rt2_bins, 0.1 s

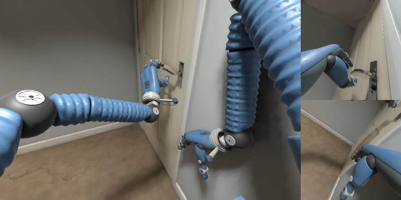R 431 -418 658, 0 0 -100, 100 0 0, 154, tips 26 -17 196, 37 167 199, 7 168 200, -22 168 194. L 788 -422 1017, 62 -78 -8, -51 -32 -80, 54, tips 26 -33 198, 37 -113 200, 7 -115 200, -22 -116 194. Head -23 29. Camera 103 -41 1267, 80 -34 -50, -40 -92 0

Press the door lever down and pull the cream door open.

0 128 128 128 128 128 128 0 128 128 128 128 128 128 128 128 128 128 128 128 129 125 129 128 128 128 180 128 127 128 128 130 128 128 129 128 128 129 128 128 128
